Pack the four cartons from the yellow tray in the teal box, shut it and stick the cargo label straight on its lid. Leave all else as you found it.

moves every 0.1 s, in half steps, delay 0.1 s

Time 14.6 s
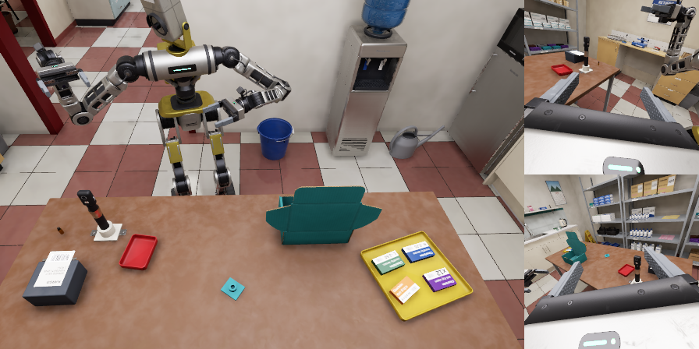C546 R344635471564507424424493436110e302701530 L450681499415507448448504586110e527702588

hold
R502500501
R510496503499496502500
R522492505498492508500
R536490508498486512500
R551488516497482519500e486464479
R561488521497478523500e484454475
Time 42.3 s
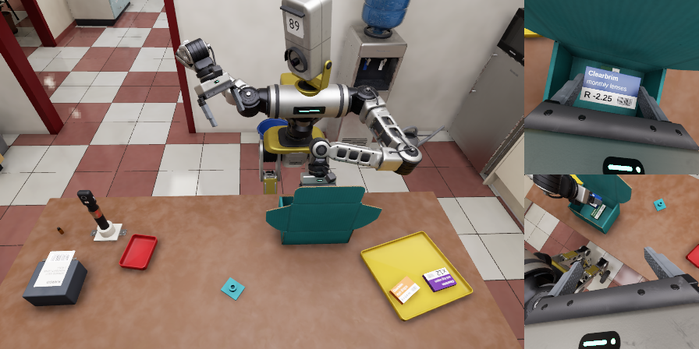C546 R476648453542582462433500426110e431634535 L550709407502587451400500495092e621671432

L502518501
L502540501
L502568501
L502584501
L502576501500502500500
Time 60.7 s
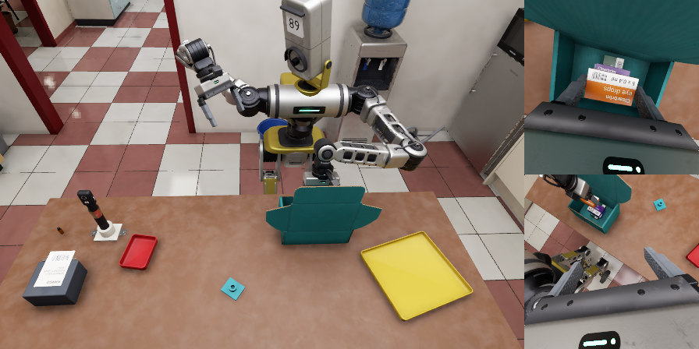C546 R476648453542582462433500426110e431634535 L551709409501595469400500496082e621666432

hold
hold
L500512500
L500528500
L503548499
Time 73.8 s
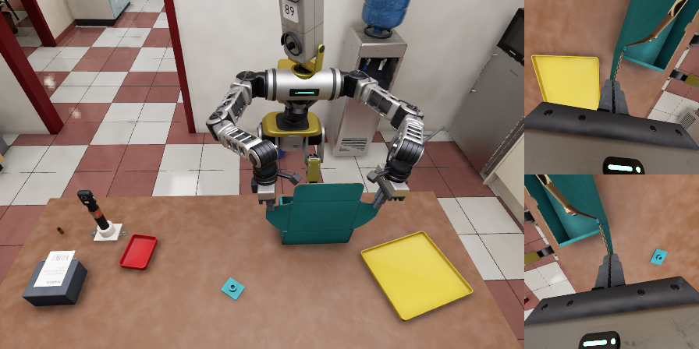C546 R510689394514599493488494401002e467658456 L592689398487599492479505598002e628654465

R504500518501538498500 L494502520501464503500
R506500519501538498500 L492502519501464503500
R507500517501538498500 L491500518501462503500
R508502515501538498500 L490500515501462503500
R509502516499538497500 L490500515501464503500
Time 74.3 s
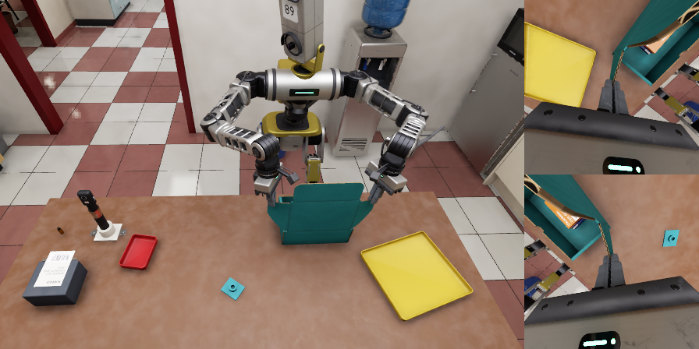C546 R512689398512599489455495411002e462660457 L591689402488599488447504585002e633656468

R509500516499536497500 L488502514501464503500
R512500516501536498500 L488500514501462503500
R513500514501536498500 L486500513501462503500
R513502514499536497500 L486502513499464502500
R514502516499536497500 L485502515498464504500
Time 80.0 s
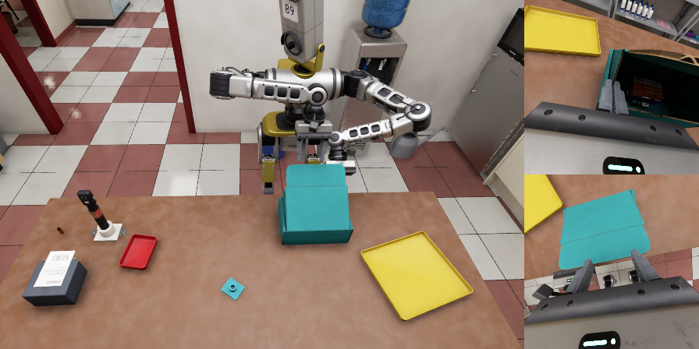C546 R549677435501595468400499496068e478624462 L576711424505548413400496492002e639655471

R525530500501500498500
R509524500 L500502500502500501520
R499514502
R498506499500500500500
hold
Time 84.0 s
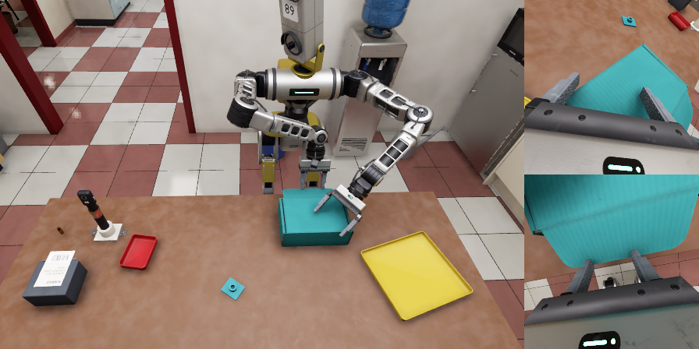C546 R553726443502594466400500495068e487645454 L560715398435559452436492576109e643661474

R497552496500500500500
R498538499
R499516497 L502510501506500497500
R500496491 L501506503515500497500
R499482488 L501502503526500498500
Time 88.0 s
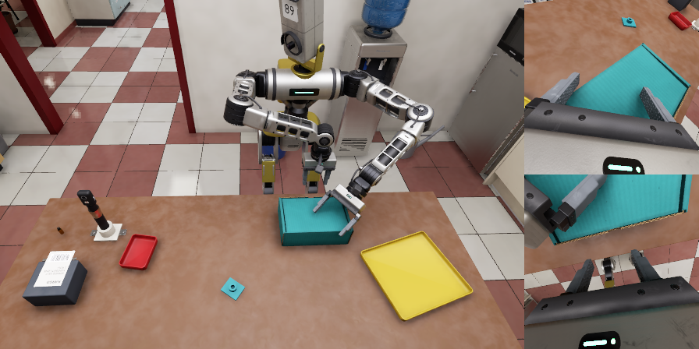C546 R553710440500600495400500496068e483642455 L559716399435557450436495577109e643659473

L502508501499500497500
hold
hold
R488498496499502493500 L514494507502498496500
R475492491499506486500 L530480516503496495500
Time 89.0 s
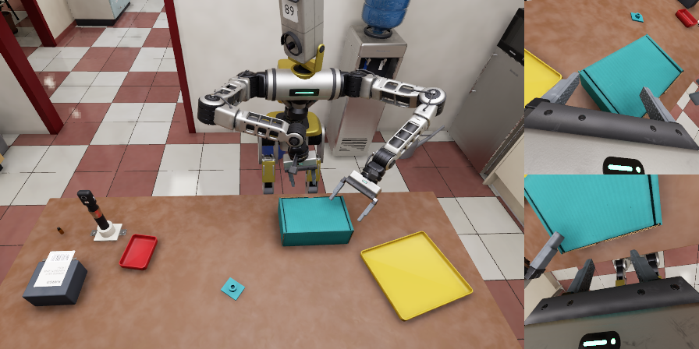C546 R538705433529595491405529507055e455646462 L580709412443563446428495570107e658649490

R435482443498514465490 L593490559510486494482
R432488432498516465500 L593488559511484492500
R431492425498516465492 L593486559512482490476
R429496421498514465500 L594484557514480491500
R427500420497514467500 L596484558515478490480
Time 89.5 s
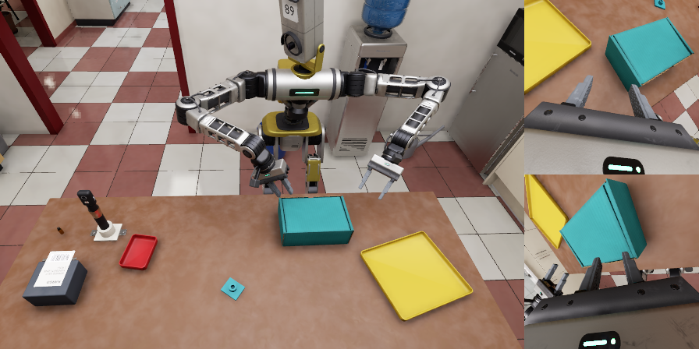C546 R520702415557581484421559518037e437657473 L605705427457571445418494557065e670652515

R427502420495516466500e473532524 L595484560515480490500
R431502425495516466500 L592484560512482490495
R444502439496512473500 L592486562511484492500
R462504457499508481500 L590488561510486494500
R480500478 L570492551507490495500
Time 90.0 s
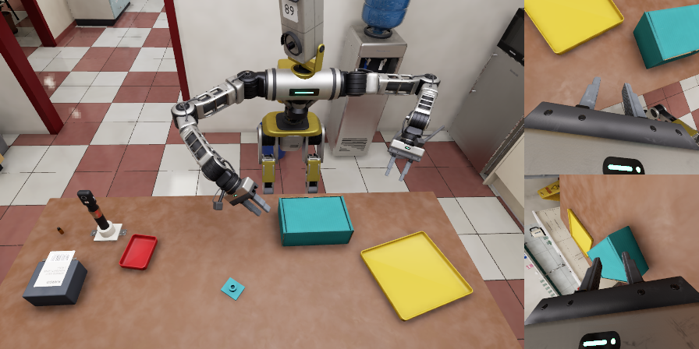C546 R504702397573563475442578525037e433665477 L629701443471579446409495542040e673664539

R494500494499502497500 L549494535505494496500
L526496519
hold
hold
hold
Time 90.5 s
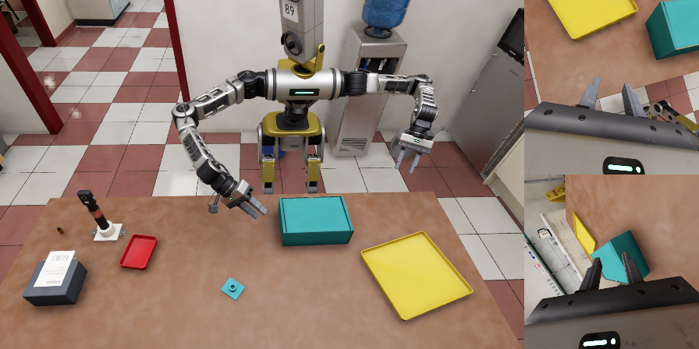C546 R503702396574562474443578525037e433665477 L635700448474581447408496540040e672667545

R500500500 B500500498
B500500493
B500500484
B499500475
R498500499 L498500499 B498500467
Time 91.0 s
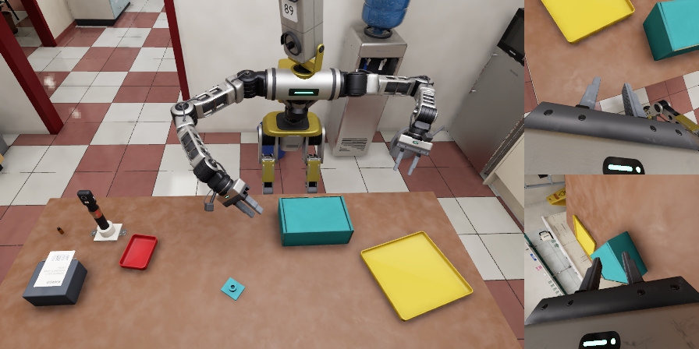C546 R497702398573562471444578527037e430665482 L631700444472581448410496543040e672667539

R497500501 B497500460
B497500452
B497500445
L498500499 B497500439
B497500434
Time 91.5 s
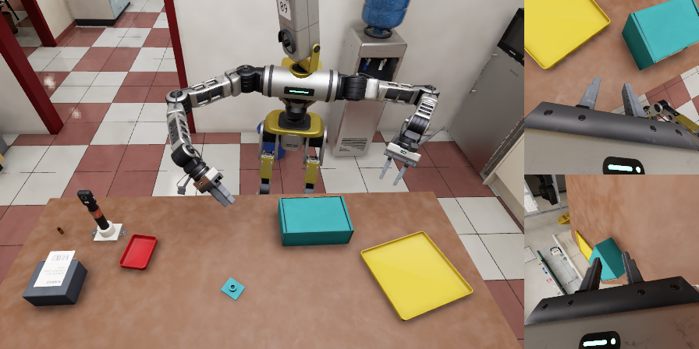C546 R471702411566562458450578537037e421665505 L611700431463581454420496559040e669667517

R499500502 B496501429
B496501424
L500500500 B495500421
B495500418
B495500417
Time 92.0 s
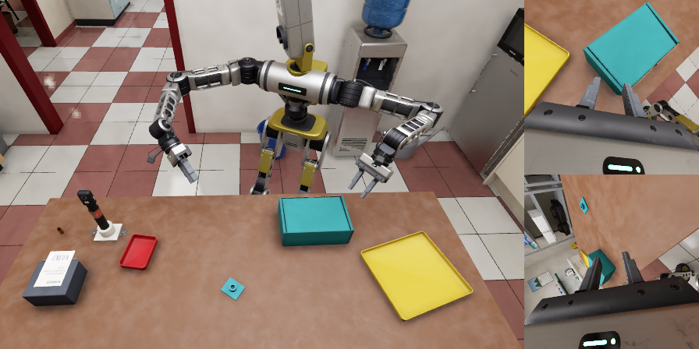C546 R437702439551562441463578550037e415665544 L577701418451581467440496580040e657667484

B496501416
R500500500 B496501416
B496500417
B495500419
B495500422
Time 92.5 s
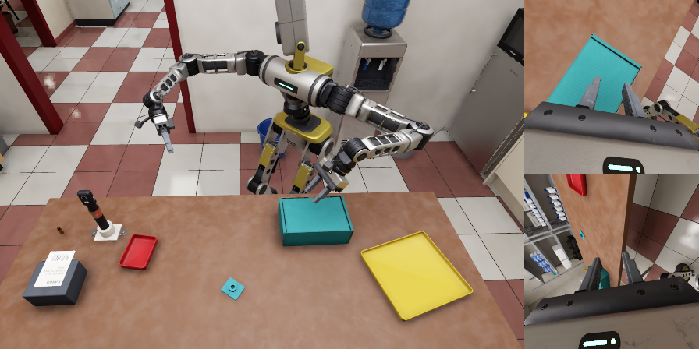C546 R410702479531562428480578559037e422665585 L537701416444581483467496594040e634667454

B496500425
B497500430
B497501435
B496501441
R501500498 B497500447
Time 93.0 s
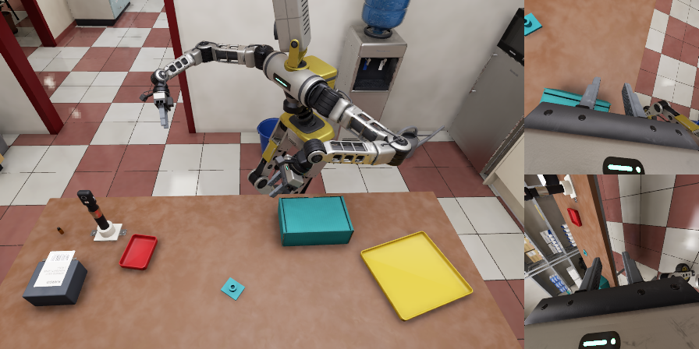C546 R398702517512562422495578562037e437665616 L506701423441581498492496600040e608667436

B497500454
L500500500 B498500461
R501500498 L503500499 B498500469
B499500478
R499500497 L501500498 B499500486
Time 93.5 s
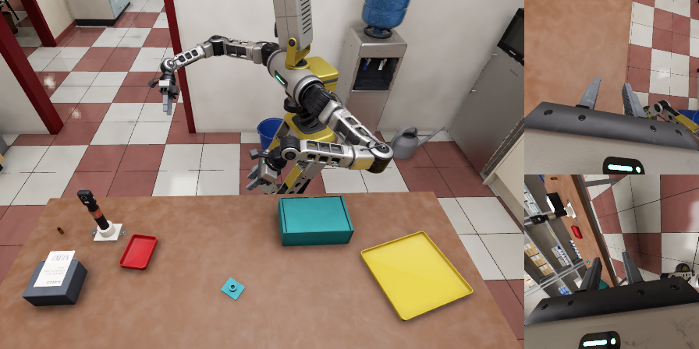C546 R396702537501562422504578562037e448665630 L490701431441581506505496600040e594667429

R500500496 B501500494
B505500499
B513500501
B522500500
L498502499 B532500500
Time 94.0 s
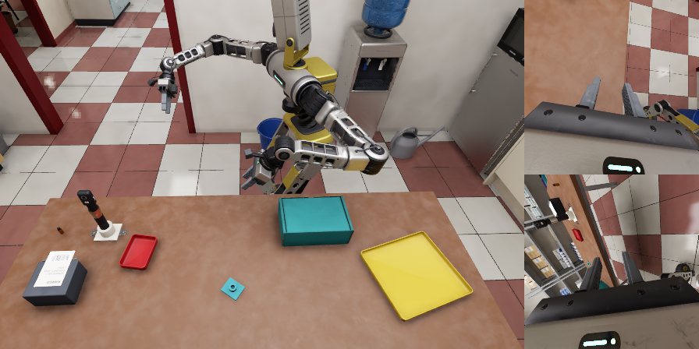C546 R392702536500562422504578562037e444665629 L485700429441581507506496600040e588667427

B540500500
B548500500
B554500499
B560500500
B564500500
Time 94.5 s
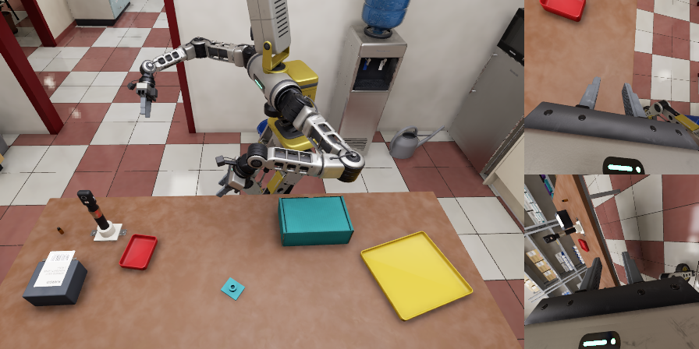C546 R367702526500562422504578562037e419665619 L460701419441581507506496600040e564667417

B568500500
B570500500
B570500500
B569500500
B568500499
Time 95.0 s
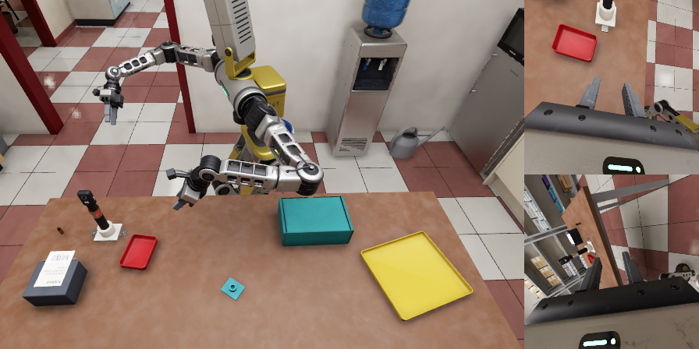C546 R333702512500562422504578562037e385665605 L426701404441581507506496600040e530667402

B565500500
B561500500
B555500500
B549500500
B541500500
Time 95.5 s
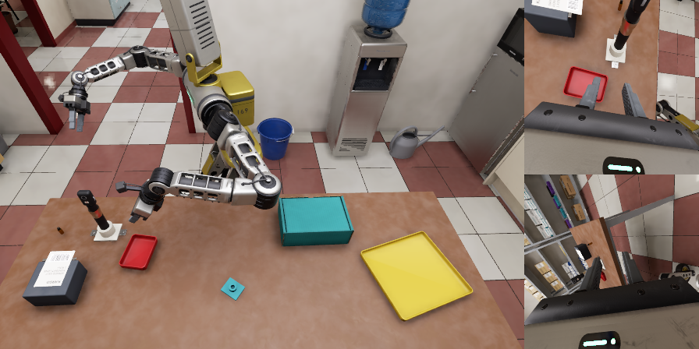C546 R304702499500562422504578562037e356665592 L397701392442581507507496600040e500667390

B533500500
B524500500
B515500500
R502498501 B507500500
B501500506
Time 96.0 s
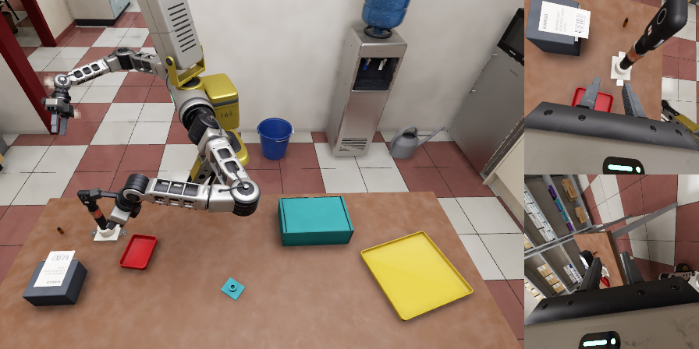C546 R293702495500562422504578562037e345665588 L386701387442581507507496600040e490667386

B499500517
B500500530
R499500497 L503500499 B501500542
B501500552
R501500498500498500500 B500500561
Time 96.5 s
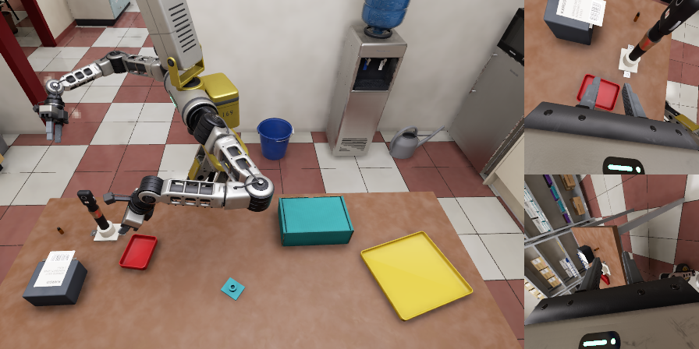C546 R296702477510562422497578562037e336665575 L402701381441581500494496600040e505667392

R501500498 B500500568
R501500498 L501500498 B500500574
R501500498 B500500577
B500500578
B500500577
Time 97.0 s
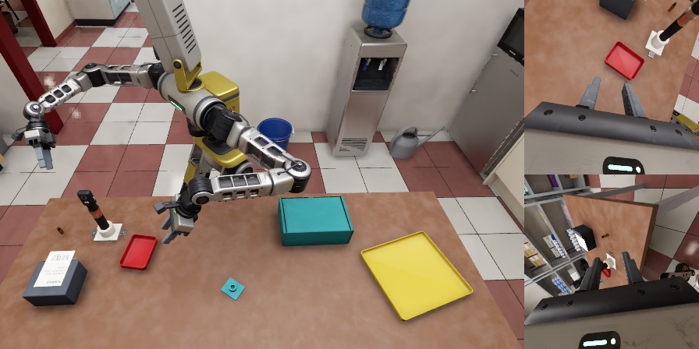C546 R310702437531562428480578559037e322665543 L438700374443581484467496594040e534667413

B500500574
B500500568
B500500561
R499500502 B500500552
B500500542
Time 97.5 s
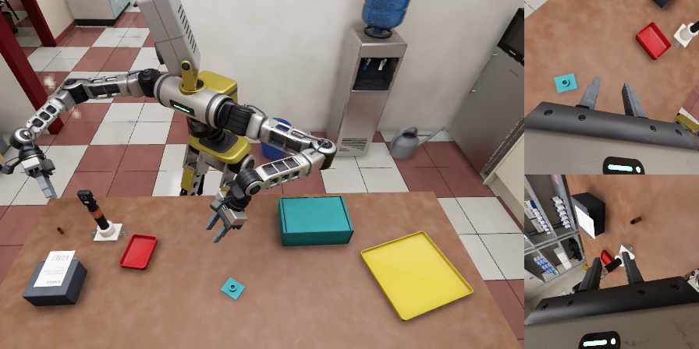C546 R331702407548562438466578552037e317665512 L470701377449581470446496584040e554667437

B500500531
R497500501 L497500501 B500500518
hold
R496500503500502500500 L496500500
L498500499
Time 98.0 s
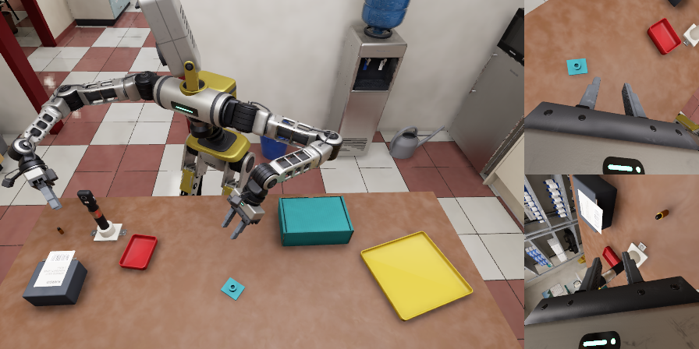C546 R337702400551562440463578550037e317665505 L477700378451581467441496580040e558667444

hold
hold
hold
R499506488497502494500
R501514473490506488500
R501526455485510481500
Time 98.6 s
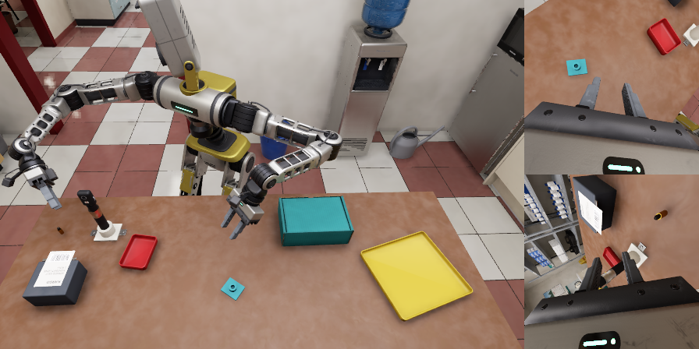C546 R337703399552560439466580549037e317667504 L477700378451581467441496580040e558667444

R500532444483512473500
R499536438482514470500
R498534440481514472500
R498528453483512477500
R499520468488508484500
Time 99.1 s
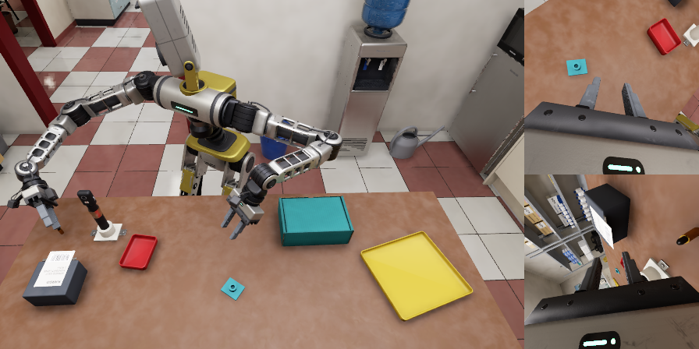C546 R337711384556535425492592538037e324682494 L477701378451581467441496580040e558667444

R498510483495504493500
hold
hold
hold
hold
hold
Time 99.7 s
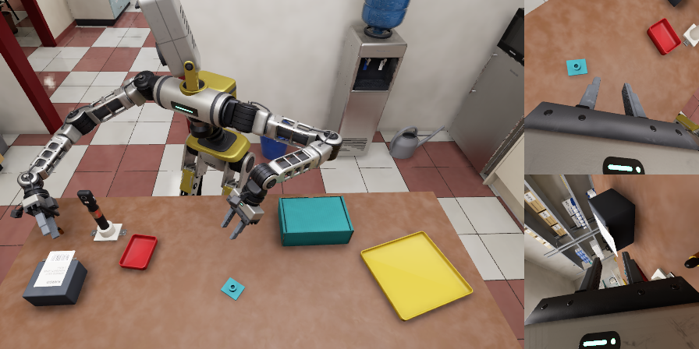C546 R336713381555530422497594534037e325684492 L477701378451581467441496580040e558667444

R502498501
hold
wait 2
R507504490
R516508479498500499500
R526514464
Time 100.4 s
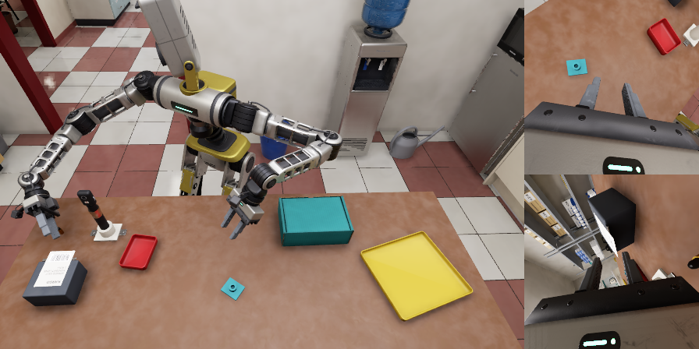C546 R338714379556529422498594534037e326685490 L477700378451581467441496580040e558667444

R531518458500502500500
R532518456
R527514462
R519510472
R512508482
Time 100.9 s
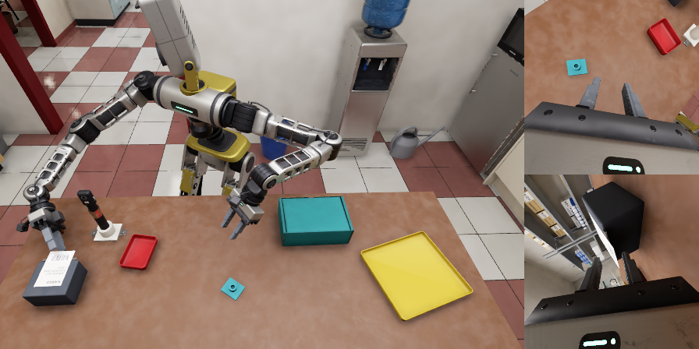C546 R346718369555529422498594534037e333687480 L477701378451581467441496580040e558667444

R507504490
hold
hold
R500500500500500500463
hold
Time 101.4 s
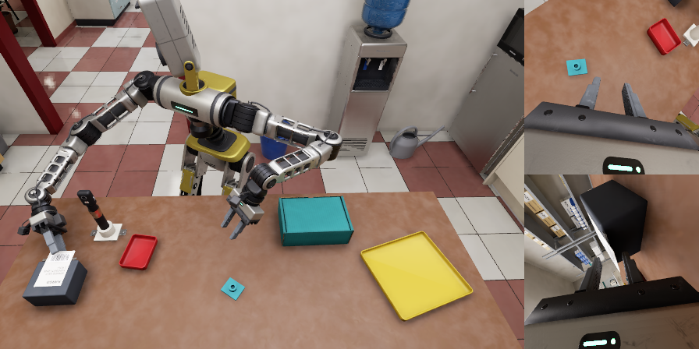C546 R346718367555529422498594534025e334687479 L477701378451581467441496580040e558667444

hold
R499506502
hold
hold
R500496500
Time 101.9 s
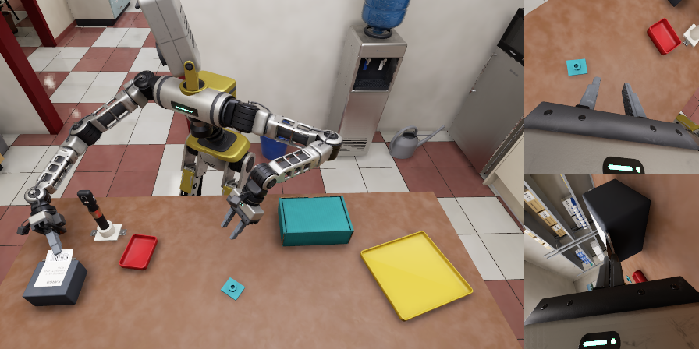C546 R346717367555528421498594533000e334687479 L477701378451581467441496580040e558667444

R498484499
R500458496
R499436493
R499436493
R500438491
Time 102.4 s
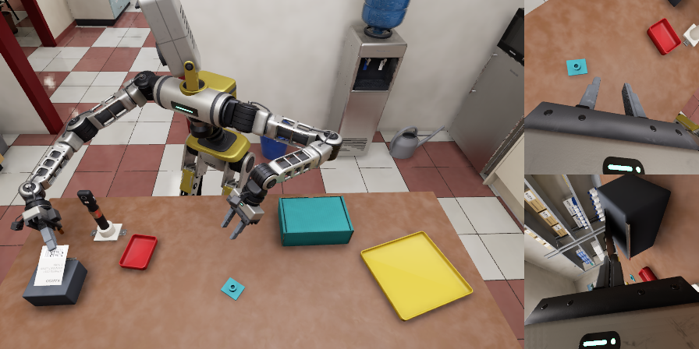C546 R346706366555529422498594534000e332681479 L477700378451581467441496580040e558667444

R500450491
R500466496
hold
R500496500
R500500500
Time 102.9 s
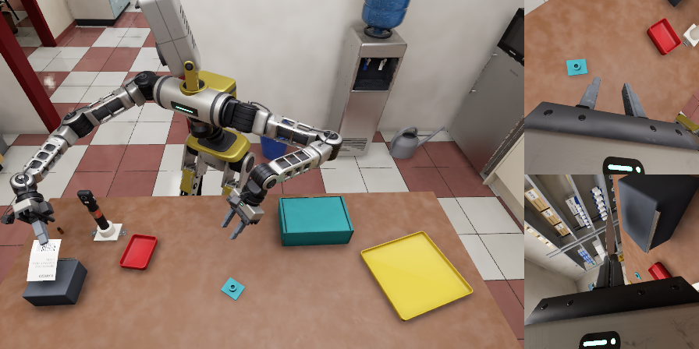C546 R347699365555530422498594534000e331677478 L477701378451581467441496580040e558667444

hold
R500496500
R500478500
R500458500
R500448500
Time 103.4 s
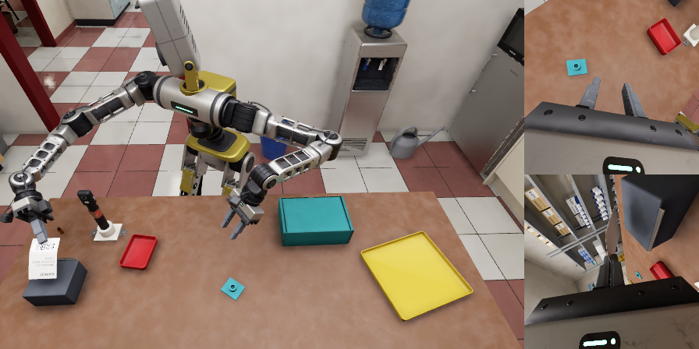C546 R346696365555529422498594534000e330676478 L477701378451581467441496580040e558667444

R500452500
R500470500
hold
R500498500
hold
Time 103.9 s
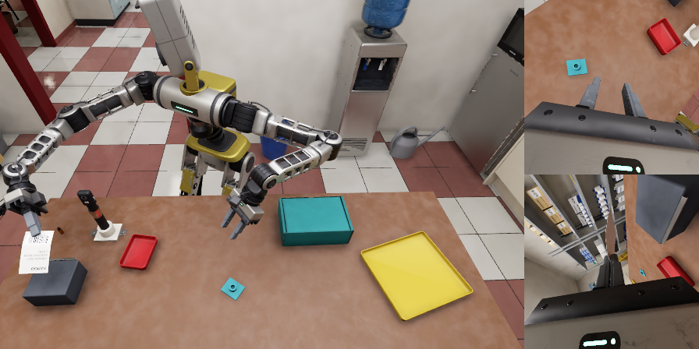C546 R347687365555529422498594534000e329671479 L477701378451581467441496580040e558667444

hold
B498500495
B495500488
B491500479
R499500502 B488500470
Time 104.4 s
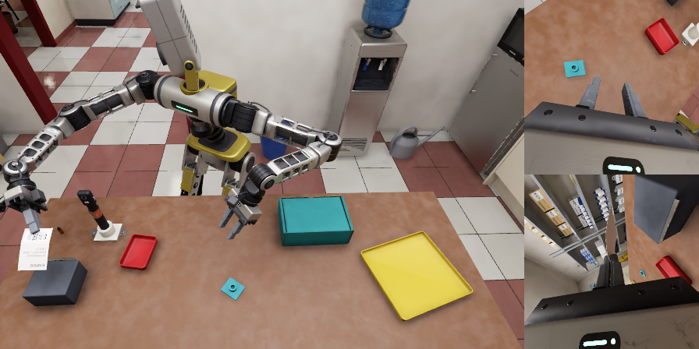C546 R343687370552529420499594534000e329671484 L474701379450581469443496582040e556667442

L497500501 B484501462
R496500503 B481501454
B478501447
B476501440
B473502434
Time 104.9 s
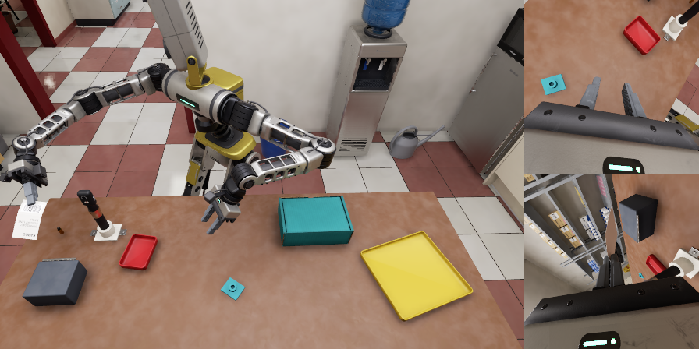C546 R325687399537529412505594534000e332671515 L456701385445581479459496591040e548667431

L500500500 B471502429
R501500503 B469502425
R499500502 B468502422
B467503419
L500500500 B466503417
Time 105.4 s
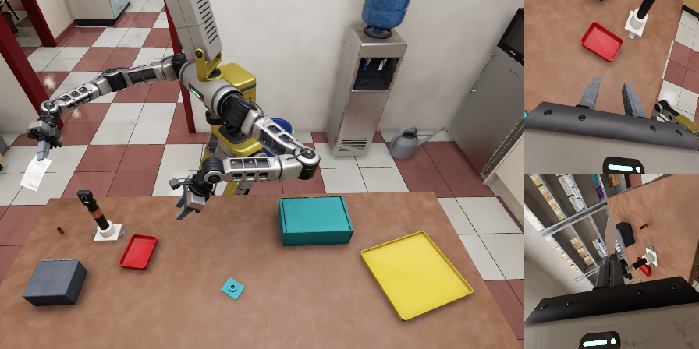C546 R310688445514529405513594531000e344671550 L433701398442581493483496598040e536667421

B466503416
B466502417
B467502418
B467502420
B468503423
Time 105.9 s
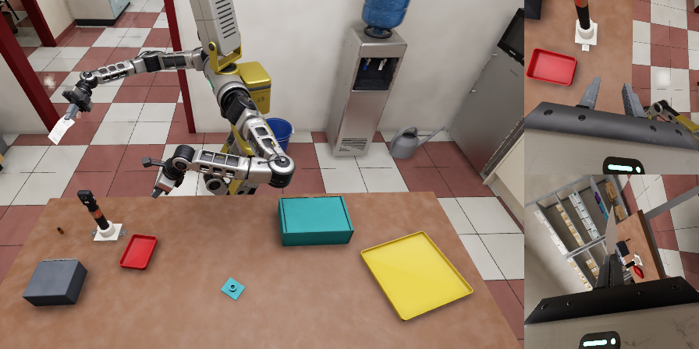C546 R309687510482529406523594525000e380671601 L409701424443581513517496599040e512667411

B470502427
B473502432
B475501438
B477501444
R501500498 L501498498 B480501451
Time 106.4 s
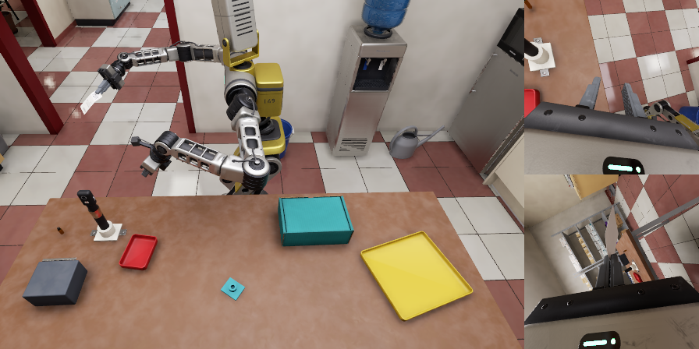C546 R322687555459529414528594519000e413671626 L398701448447581526540496591040e494667409

R499500497 B483501459
B486500467
R499500497 L501502498 B490500475
B494500483
R497502496 L501502498 B497500492
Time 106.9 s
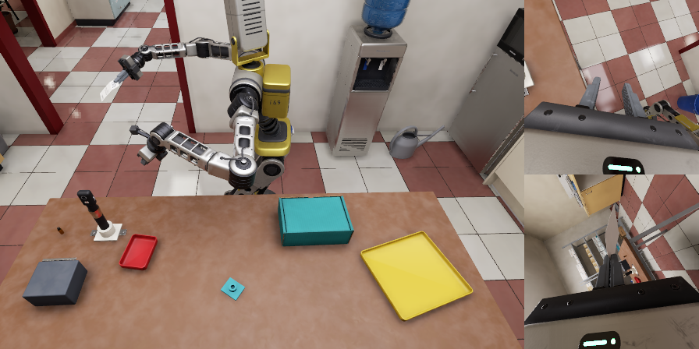C546 R332687574450529419530594515000e430671635 L395700459451581532551496586040e487667410

B498500502
R501500498 B496500511
B492500520
B487500528
R501498498 L501498498 B484500537
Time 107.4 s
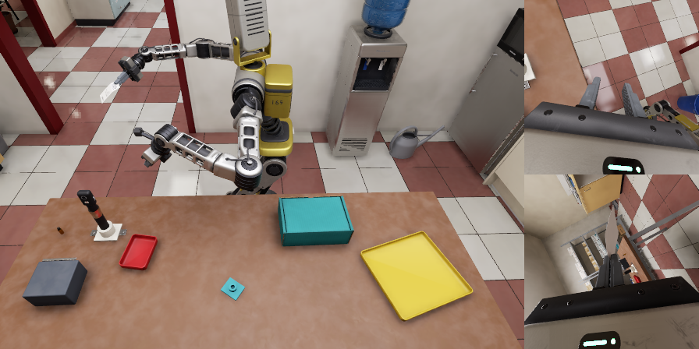C546 R333688565454529416530594517000e428671631 L403701453449581530546496589040e497667409

L502498496 B481499545
R499500497 B478499552
B475498559
B472498565
R501500498 B470498571
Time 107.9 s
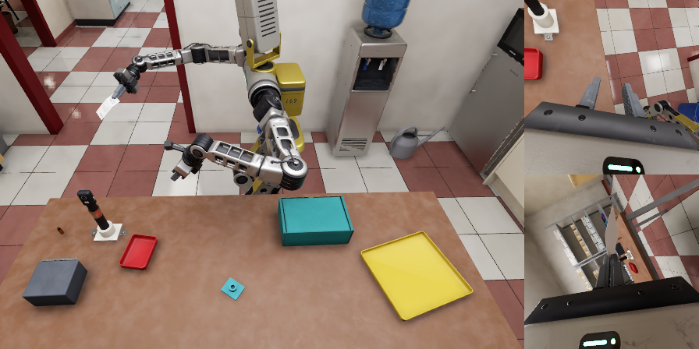C546 R344688531472529409526594522000e424671614 L434701435444581519528496596040e535667412

L502500501 B469498575
B468498578
B466498580
B465497582
B465497584
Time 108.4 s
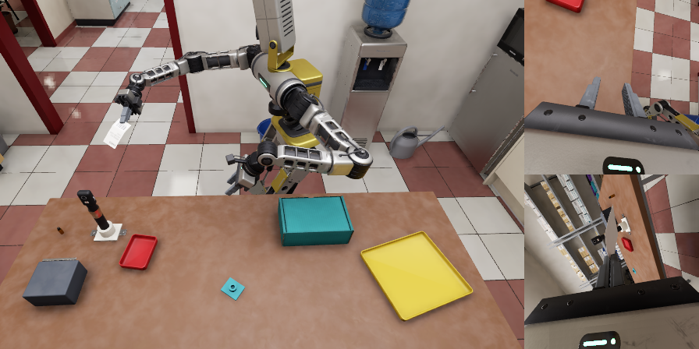C546 R367688491496529405519594528000e422671595 L480701422441581504502496600040e578667424

L500500500 B466497583
B467498581
B467498579
B468498576
B470498572
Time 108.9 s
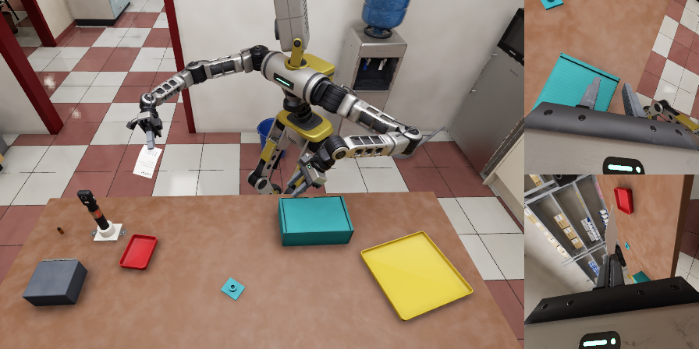C546 R410687451528529409509594533000e429671565 L539701424443581485469496595040e635667461

B472498566
B475498560
B478499554
R497500501 B481499547
L498500499 B484499539
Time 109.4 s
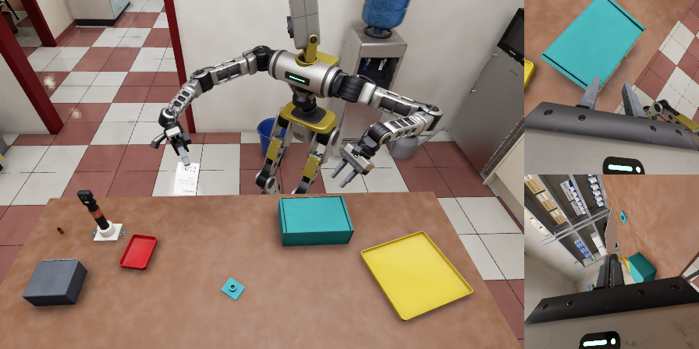C546 R444687434547529417501594534000e438671550 L576701435448581473449496586040e662667492

B487500530
R497500501 B491500522
L498502499 B494500513
R496500503 L496502498
hold
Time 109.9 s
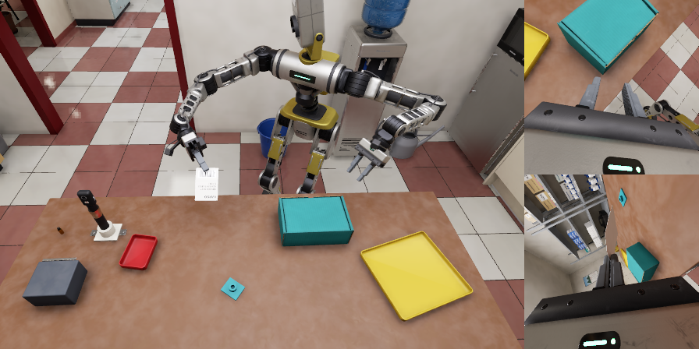C546 R456687431553529420499594534000e442671545 L587701441450581469443496582040e669667504

L498500499
R501502498
hold
hold
R520502497 L493502483501498498500
